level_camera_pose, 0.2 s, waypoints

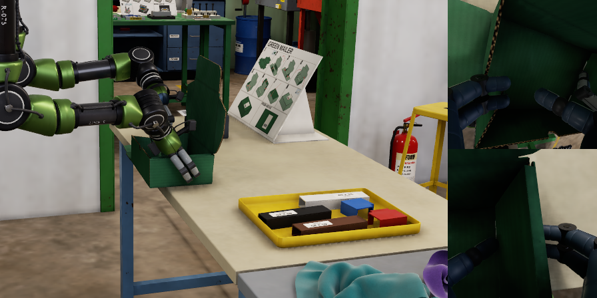R -65 566 1788, 53 84 12, 29 -4 -96, 40, tips 0 -35 131, 12 23 131, -12 23 131. L -148 517 1961, 20 94 -28, 45 -34 -83, 26, tips 0 22 129, 12 -21 131, -12 -21 130. Base. Camera 1384, 1 26 96, 100 -3 0
R484641697553584512529496404040t500500500i500500500m500500500 L463629740520594472545466417026t500500500i500500500m500500500 B500500500

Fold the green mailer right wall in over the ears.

R484642696554584511528494404036i500495500m500495500 L462632740520593470544464418037i500498501m500479508
